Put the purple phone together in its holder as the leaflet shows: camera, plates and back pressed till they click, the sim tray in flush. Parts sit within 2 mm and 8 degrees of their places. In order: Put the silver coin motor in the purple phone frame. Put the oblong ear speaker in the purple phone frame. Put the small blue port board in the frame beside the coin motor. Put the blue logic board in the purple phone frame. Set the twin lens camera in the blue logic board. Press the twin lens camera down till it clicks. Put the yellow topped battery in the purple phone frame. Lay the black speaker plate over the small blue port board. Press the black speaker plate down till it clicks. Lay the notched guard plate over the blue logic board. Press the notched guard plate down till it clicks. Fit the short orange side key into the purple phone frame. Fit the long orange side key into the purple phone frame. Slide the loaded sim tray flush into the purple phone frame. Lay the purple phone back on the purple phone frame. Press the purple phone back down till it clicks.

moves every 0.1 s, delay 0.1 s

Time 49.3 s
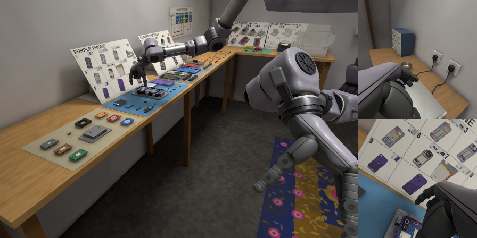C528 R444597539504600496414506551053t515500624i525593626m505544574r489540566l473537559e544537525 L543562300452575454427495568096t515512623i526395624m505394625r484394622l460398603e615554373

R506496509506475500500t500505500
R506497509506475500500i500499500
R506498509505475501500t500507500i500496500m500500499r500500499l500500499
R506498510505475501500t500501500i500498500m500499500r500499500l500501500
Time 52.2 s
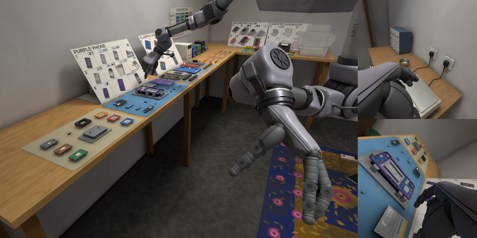C528 R454594569468594512450494413043t515507624i524586626m505544574r489540567l473538560e545510561 L535562309451575456429495570096t515512623i526395624m505394625r484394622l460398603e609554380

hold
hold
hold
R500502500
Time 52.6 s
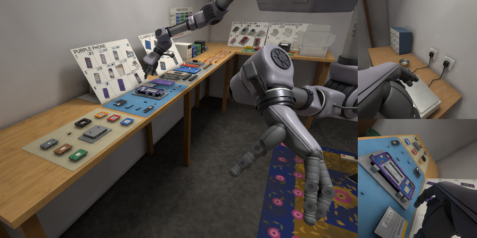C528 R454595568468594512450494413043t515507624i524586626m505544574r489540567l473538560e545510561 L535562308451575456429495570096t515512623i526395624m505394625r484394622l460398603e609554380

R500505501
R499514501
R499523501
R500523500
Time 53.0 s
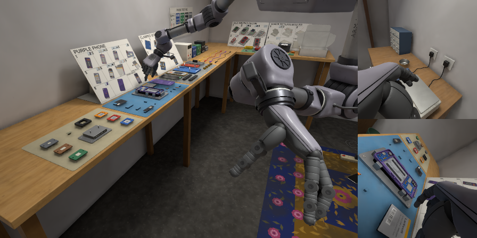C528 R454599569468594512450494413043t515507624i524586626m505544574r489540567l473538560e544513559 L535562308451575456429495570096t515512623i526395624m505394625r484394622l460398603e609554380

R500516500
R500509500
hold
hold
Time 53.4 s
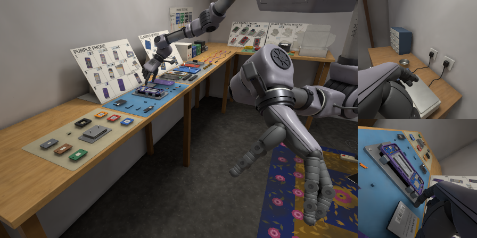C528 R454605568468594512450494413043t515507624i524586626m505544574r489540567l473538560e540519553 L535562308451575456429495570096t515512623i526395624m505394625r484394622l460398603e609554380

hold
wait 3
R500500499
hold
hold
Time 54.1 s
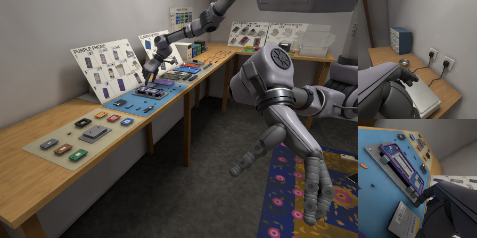C528 R454605568468594512450494413043t515507624i524586626m505544574r489540567l473538560e540519553 L535562308451575456429495570096t515512623i526395624m505394625r484394622l460398603e609554380

hold
R499502501
R499505502
R500507501
R500507501
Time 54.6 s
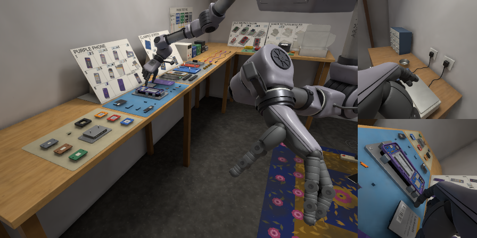C528 R454606569468594512450494413043t515507624i524586626m505544574r489540567l473538560e539519552 L535562308451575456429495570096t515512623i526395624m505394625r484394622l460398603e609554380

R500506500
R500504499
hold
hold
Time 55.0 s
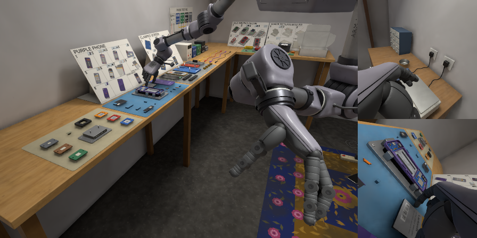C528 R454609569468594512450494413043t515507624i524586626m505544574r489540567l473538560e537520550 L535562308451575456429495570096t515512623i526395624m505394625r484394622l460398603e609554380

Rt500501500i500498500
Rt500504500i500495500
Ri500495500
Ri500495500
Rt500503500i500495500
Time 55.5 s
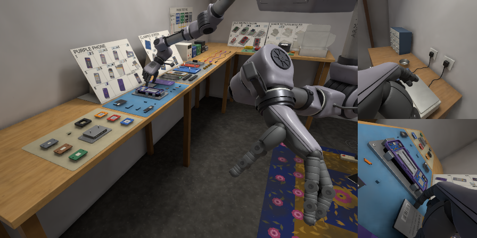C528 R454609569468594512450494413037t515510624i523580626m505544574r489540567l473538560e537520550 L535562308451575456429495570096t515512623i526395624m505394625r484394622l460398603e609554380

Rt500499500i500499500
Rt500504500i500495500m500500499r500500498l500500498
Rt500507500i499494500m500500497r500500497
Rt500508500i499493500l500500497
Rt501508500m500500497r500500497
Ri499492499m500500497r500500497l500500498
Rm500500497r500500497l500500498
